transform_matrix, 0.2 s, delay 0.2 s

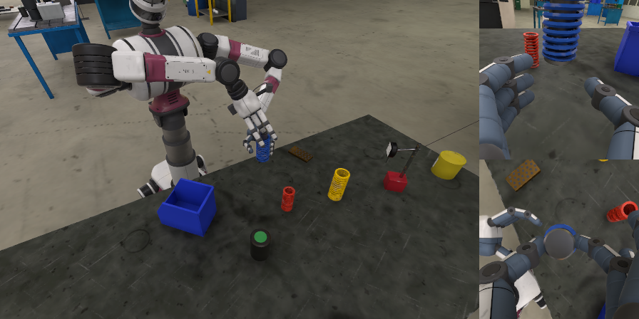R 559 77 246, 29 40 -87, 83 -56 1, 24, tips 0 -21 144, 23 78 145, 0 20 146, -23 78 145. L 513 120 93, 76 -64 -4, -64 -76 0, 56, tips 0 38 145, 23 -36 146, 0 -36 146, -23 -36 146. Camera 1036 -451 728, -56 49 -66, 68 73 -3
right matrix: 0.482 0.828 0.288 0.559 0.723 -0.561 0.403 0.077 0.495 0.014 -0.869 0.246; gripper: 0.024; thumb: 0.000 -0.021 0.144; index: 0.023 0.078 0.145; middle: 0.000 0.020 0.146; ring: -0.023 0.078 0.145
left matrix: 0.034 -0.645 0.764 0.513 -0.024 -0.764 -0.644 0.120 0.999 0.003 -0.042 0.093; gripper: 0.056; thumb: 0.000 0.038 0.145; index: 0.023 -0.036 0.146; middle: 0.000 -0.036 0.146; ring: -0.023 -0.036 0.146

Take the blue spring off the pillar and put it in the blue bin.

right matrix: 0.481 0.828 0.289 0.557 0.723 -0.561 0.404 0.076 0.496 0.014 -0.868 0.251; gripper: 0.009; thumb: 0.000 0.008 0.130; middle: 0.000 -0.022 0.121; ring: -0.023 0.077 0.146
left matrix: 0.034 -0.644 0.764 0.544 -0.026 -0.765 -0.644 0.094 0.999 0.002 -0.043 0.094
